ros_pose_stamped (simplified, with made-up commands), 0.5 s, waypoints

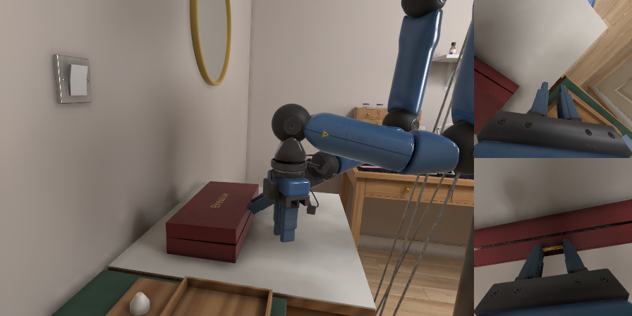R 510 6 81, 81 0 -59, -1 100 0, 40. L 414 246 121, 0 0 -100, -50 87 0, 21. Base. Camera 388 845 404, 21 -96 -21, -98 -22 3
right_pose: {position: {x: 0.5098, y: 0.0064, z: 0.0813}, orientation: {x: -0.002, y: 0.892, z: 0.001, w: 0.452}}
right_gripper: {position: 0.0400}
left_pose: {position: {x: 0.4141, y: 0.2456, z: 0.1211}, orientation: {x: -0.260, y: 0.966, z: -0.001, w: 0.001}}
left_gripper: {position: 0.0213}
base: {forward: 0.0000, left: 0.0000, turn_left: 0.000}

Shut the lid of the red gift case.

right_pose: {position: {x: 0.5071, y: 0.0074, z: 0.0733}, orientation: {x: -0.003, y: 0.891, z: 0.000, w: 0.454}}
right_gripper: {position: 0.0558}
left_pose: {position: {x: 0.4141, y: 0.2459, z: 0.1212}, orientation: {x: -0.260, y: 0.966, z: -0.001, w: 0.001}}
base: {forward: -0.0001, left: -0.0001, turn_left: 0.000}
